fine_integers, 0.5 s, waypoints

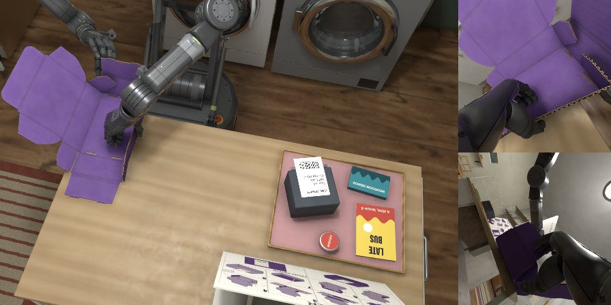R 369 -122 871, 89 35 -30, 2 62 78, 75, tips 15 2 125, 21 91 126, 4 92 125, -12 93 121, -28 93 108. L 560 11 844, -4 23 -97, -11 97 23, 42, tips 15 -18 124, 21 -75 125, 4 -76 125, -12 -75 122, -28 -77 109. Base. Camera 1189 370 1988, -48 -5 -87, -19 98 5
36877,-12158,87068,5786,18947,9015,7454,1534,195,12463,2057,9148,12564,416,9150,12510,-1221,9276,12145,-2754,9321,10773,56013,1059,84364,1784,-30862,-3577,4243,1493,-1811,12413,2093,-7545,12534,424,-7564,12540,-1210,-7526,12204,-2769,-7742,10941,0,0,0

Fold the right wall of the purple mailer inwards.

42823,-12554,87856,3920,16241,8295,7413,1528,188,12461,2054,9150,12565,420,9169,12511,-1241,9334,12140,-2716,9264,10807,55813,1230,83456,1722,-30779,-3793,5079,1493,-1813,12513,2098,-8992,12540,376,-7615,12548,-1208,-7544,12208,-2770,-7758,10940,39,-10,0
